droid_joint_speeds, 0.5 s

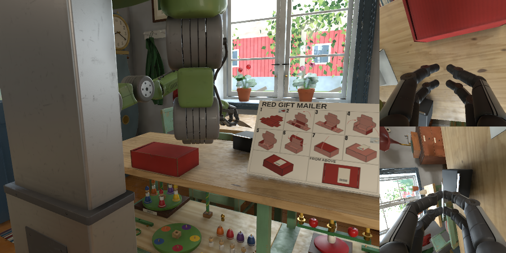R joints -29 9 50 49 -24 -75 -109, 739 -18 168, 84 -25 -48, -46 14 -88, 0, tips 18 -4 145, 18 6 146, -18 5 145, -18 -5 145. L joints -2 27 63 16 65 -138 -45, 629 135 129, -8 -19 -98, 21 96 -21, 12, tips 18 14 146, 18 -14 147, -18 -15 147, -18 15 147. Torso joints 709. Base. Camera -416 -500 403, 83 52 -21, 52 -85 -3

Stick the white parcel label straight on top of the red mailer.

[-0.15, -1.10, 0.51, 0.86, 0.31, -0.12, -0.35, 1.00, 0.000, 0.000, 0.000, 0.000, 0.000, 0.000, 0.000, 0.000, 0.000, 0.000, 0.000, 0.000, 0.00, 0.00, -0.01, 0.00, 0.00, 0.00, 0.00, 0.90, 0.000, 0.000, 0.000, 0.000, 0.000, 0.000, 0.000, 0.000, 0.000, 0.000, 0.000, 0.000, 0.000, 0.000, 0.000, 0.000]
